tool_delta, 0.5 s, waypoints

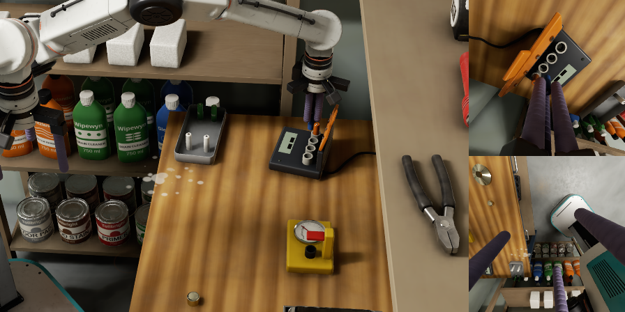R -359 948 1051, 0 100 0, -75 0 -66, 116. L 197 1176 1465, -1 100 0, -81 -1 -58, 12. Camera 1302, 1 67 75, 100 -1 0

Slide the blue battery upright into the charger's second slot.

R500501500500500500500 L507494524501501500488
